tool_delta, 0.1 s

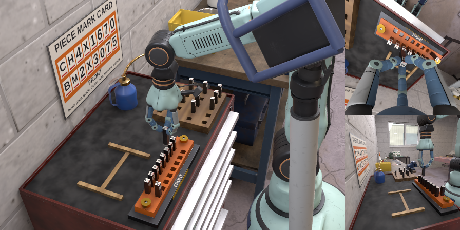R -36 758 866, 0 100 -1, -39 -1 -92, 11, tips 0 -12 146, 13 7 146, -13 6 146. Base. Camera 933, -1 64 77, 100 2 0

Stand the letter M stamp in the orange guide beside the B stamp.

R515554501499500500489t500504498i492498497m509498496
